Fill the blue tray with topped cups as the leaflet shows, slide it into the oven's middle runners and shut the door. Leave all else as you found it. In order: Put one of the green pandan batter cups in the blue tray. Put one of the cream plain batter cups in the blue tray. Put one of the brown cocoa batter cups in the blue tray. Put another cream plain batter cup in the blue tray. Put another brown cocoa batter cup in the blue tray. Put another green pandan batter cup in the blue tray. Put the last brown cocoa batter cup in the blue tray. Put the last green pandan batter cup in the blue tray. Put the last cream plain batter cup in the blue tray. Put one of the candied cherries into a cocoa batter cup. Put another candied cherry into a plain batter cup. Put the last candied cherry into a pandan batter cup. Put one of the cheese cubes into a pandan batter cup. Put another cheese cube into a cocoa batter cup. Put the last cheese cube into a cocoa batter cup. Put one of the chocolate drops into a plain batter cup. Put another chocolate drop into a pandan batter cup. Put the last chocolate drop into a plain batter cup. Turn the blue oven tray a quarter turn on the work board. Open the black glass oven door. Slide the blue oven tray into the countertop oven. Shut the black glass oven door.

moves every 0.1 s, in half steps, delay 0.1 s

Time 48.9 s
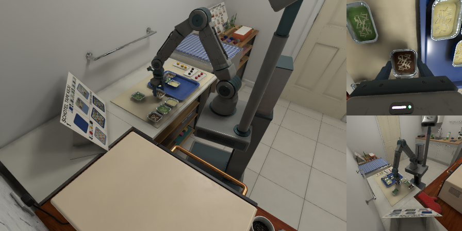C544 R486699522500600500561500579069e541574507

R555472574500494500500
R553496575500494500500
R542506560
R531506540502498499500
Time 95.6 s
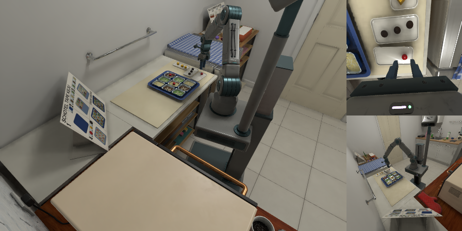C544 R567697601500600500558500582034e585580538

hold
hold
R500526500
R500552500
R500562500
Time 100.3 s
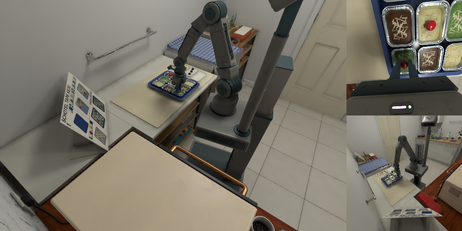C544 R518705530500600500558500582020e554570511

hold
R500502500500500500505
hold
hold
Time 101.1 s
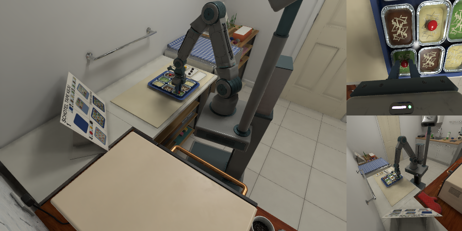C544 R518702530500600500558500581031e557568508

R506442561500504500500
R509464592498508501500
R511490612499510498500e512518553
R513504623499510498500
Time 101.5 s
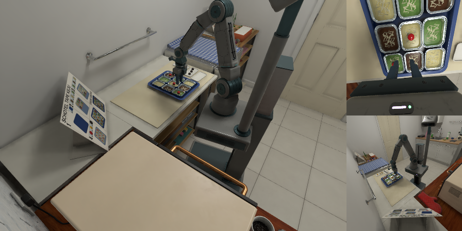C544 R520694548500600500562500578031e563568513

R513506623500510500500
R514504620500510500500
R514504620502510499500
R512504621502510499500
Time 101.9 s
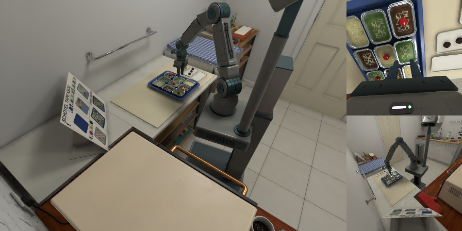C544 R522695574500600499568500574031e563575527

R512504621502510499500
R512504621500510500500
R512504621501510502500
R512504621503510501500
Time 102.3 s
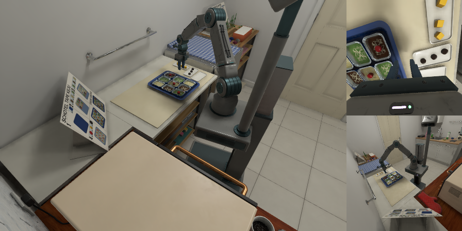C544 R525695600500600499573501568031e563586540

R513504616502510499500
R511504606502508499500
R509502592502508499500
R505500568
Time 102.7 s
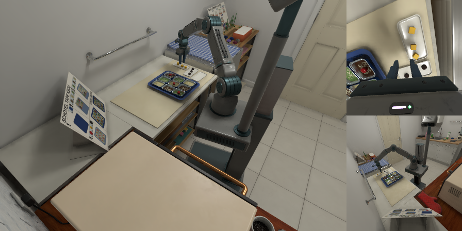C544 R527696623500600499578500563031e562600552

R504502547500504500500
R502502525
hold
hold
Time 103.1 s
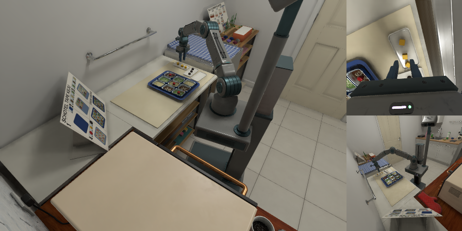C544 R528696630500600499579500562031e561606556

hold
R501526504503500501500
R504550505
R504560505
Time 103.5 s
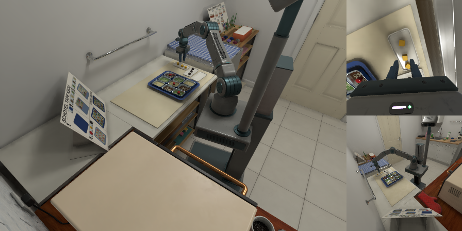C544 R528702630500600500579500562031e561608557

R501550504
R500534500
R498518501
hold
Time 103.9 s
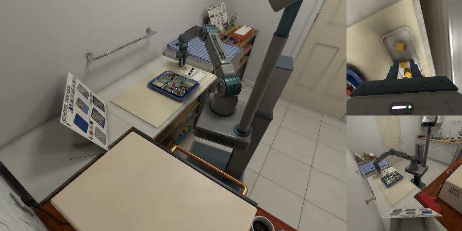C544 R528710631500600500579500562031e560612559

hold
R500500500500500500484
hold
hold
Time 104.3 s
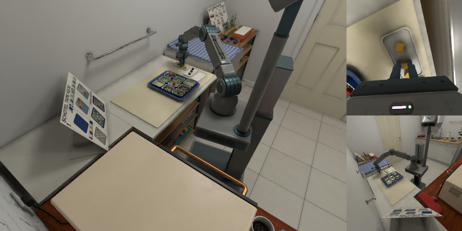C544 R528710631500600500579500562017e560612559

hold
hold
R500500500500500500497
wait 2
R499476498e509486497
R499450496
R494424487
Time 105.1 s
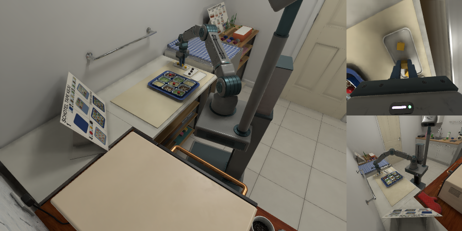C544 R528705631500600500579500562017e562609558

R481418469500496500500
R461442437500490500500
R446478411500486500500
R437502397499486498500
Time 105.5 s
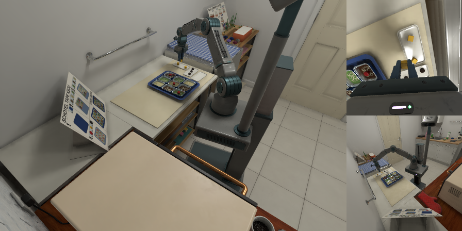C544 R521693618499600501575500567017e560597549

R436504395499486498500
R438504395500486500500
R439504396498486501500
R437504397498486501500
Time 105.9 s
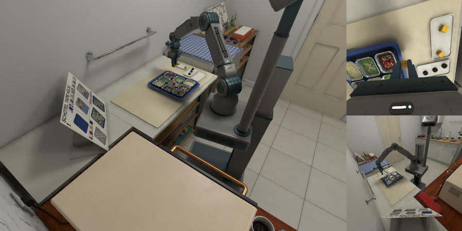C544 R507694595500600501567499574017e554588539

R437504399500486500500
R444504407500486500500e480482467
R453502421498488501500
R466502444498492501500
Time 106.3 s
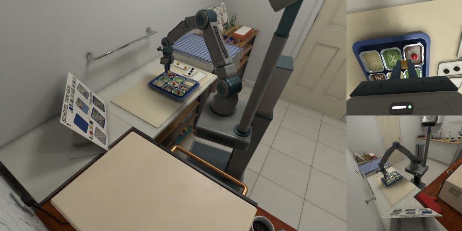C544 R495695576500600501559500580017e549583531

R476502462500494500500
R486502479
R495500493
hold
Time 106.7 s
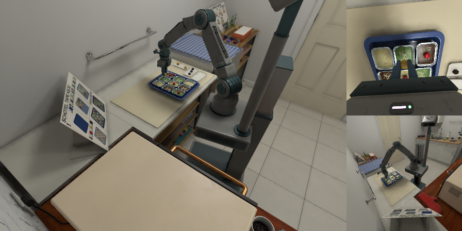C544 R492695570500600501557499582017e547583529

hold
R501520502
R499542504
R499548503
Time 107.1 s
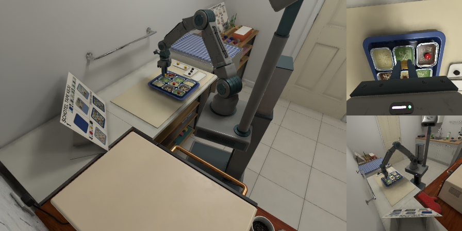C544 R492700571500600501557500582017e546585530

R500540500
R502526499
R500516500
R500506500
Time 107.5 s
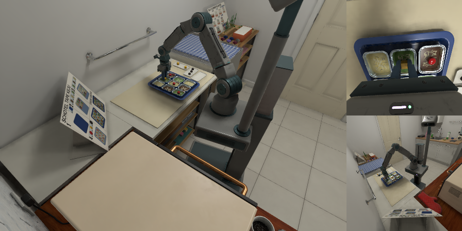C544 R492706571500600501557500582017e544588532

R500502500500500500505
hold
hold
hold
R500476500
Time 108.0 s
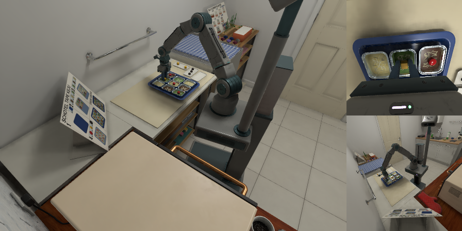C544 R492706571500600501557500582022e544588533

R501452504500502500509
R512440530500506500500
R525446561500512500500
R535468589500518500500
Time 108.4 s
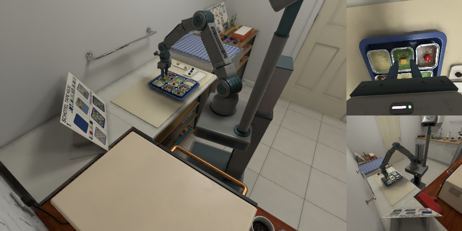C544 R494697575500600501560499580031e548584531

R542492604500522500500
R545504611499524498500
R546506613500526500500
R545504611500524500500
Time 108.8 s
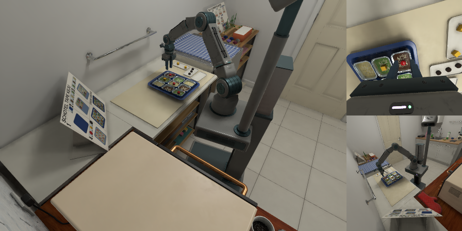C544 R503694598500600500572500569031e551592541

R545504611500524500500
R545506611500524500500
R544506610502524499500
R538504597502520499500
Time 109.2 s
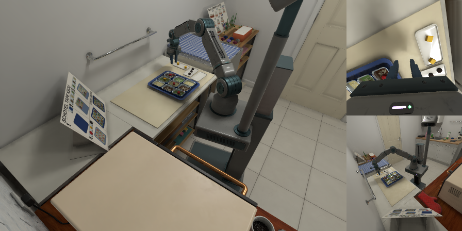C544 R512695622500600499584500555031e553606553

R531502582500518500500
R525502561500514500500
R517502543503508501500
R507500521503504501500
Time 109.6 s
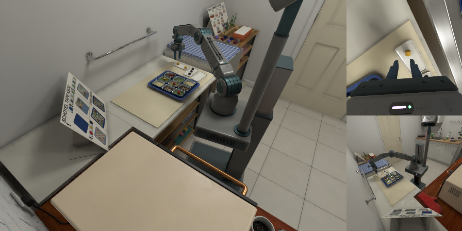C544 R519696638500600499590500544031e554620560

hold
hold
hold
hold
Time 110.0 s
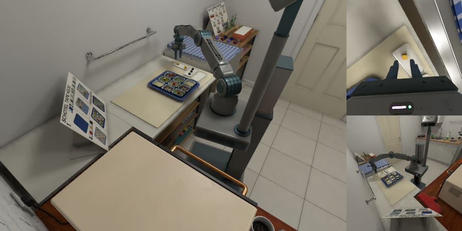C544 R519696639500600500590500543031e554621560

R501526502500498500500
R501552504500496500500
R501562504
R501552502
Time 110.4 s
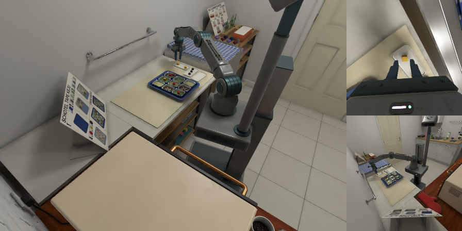C544 R519703640500600500590500545031e553625562

R500534500
R500520500
hold
hold
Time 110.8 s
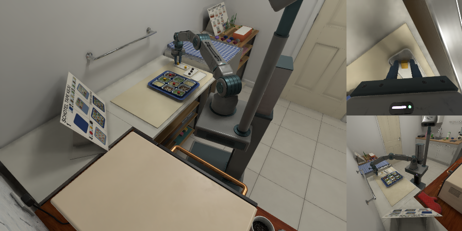C544 R519710640500600500590500545031e553628563

hold
R500500500500500500484
hold
hold
